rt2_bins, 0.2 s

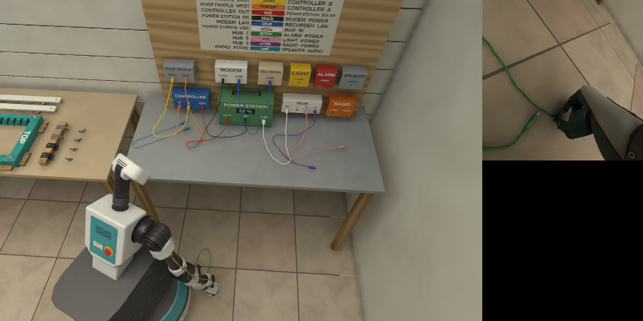R 224 -327 18, -21 15 -97, 59 -77 -25, 0, tips 13 40 123, 16 59 125, 7 44 67, -10 41 60, -21 41 54. Base. Camera -226 -746 2168, 54 26 -80, 45 -89 1

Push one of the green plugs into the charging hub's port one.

0 131 125 131 127 127 128 255 127 128 128 128 131 129 128 128 128 128 128 128 128 128 128 128 128 128
